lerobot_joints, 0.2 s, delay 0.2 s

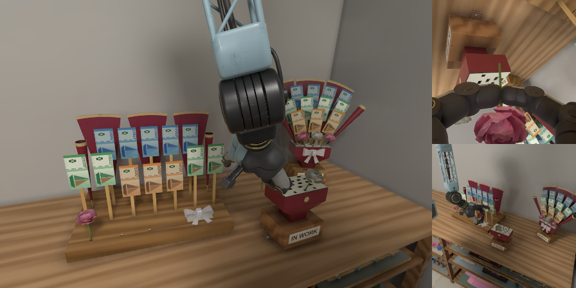R joints -14 63 -11 130 40 -43 -37, 580 -123 230, 43 -51 -74, 90 28 33, 0, tips 0 -15 157, 30 94 177, 0 5 159, -30 95 176. Torso joints 822. Base. Camera 188 232 490, 82 -47 -33, -49 -87 3
{"j1.pos": -14.1, "j2.pos": 63.3, "j3.pos": -10.7, "j4.pos": 130.4, "j5.pos": 40.5, "j6.pos": -43.1, "j7.pos": -36.6, "grip.pos": 0, "thumb_x.pos": 0.0, "thumb_y.pos": -14.6, "thumb_z.pos": 156.9, "index_x.pos": 30.3, "index_y.pos": 94.4, "index_z.pos": 176.5, "middle_x.pos": 0.0, "middle_y.pos": 5.4, "middle_z.pos": 158.9, "ring_x.pos": -30.3, "ring_y.pos": 94.8, "ring_z.pos": 176.5, "t1.pos": 822.2, "forward.pos": 0.0, "left.pos": 0.0, "turn_left.pos": 0.0}

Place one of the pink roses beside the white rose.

{"j1.pos": -10.1, "j2.pos": 63.1, "j3.pos": -10.5, "j4.pos": 129.4, "j5.pos": 49.0, "j6.pos": -41.5, "j7.pos": -31.6, "grip.pos": 0, "thumb_x.pos": 0.0, "thumb_y.pos": -6.0, "thumb_z.pos": 152.2, "index_x.pos": 30.3, "index_y.pos": 94.1, "index_z.pos": 176.7, "middle_x.pos": 0.0, "middle_y.pos": -9.6, "middle_z.pos": 149.5, "ring_x.pos": -30.3, "ring_y.pos": 94.7, "ring_z.pos": 176.6, "t1.pos": 821.6, "forward.pos": 0.0, "left.pos": 0.0, "turn_left.pos": 0.0}
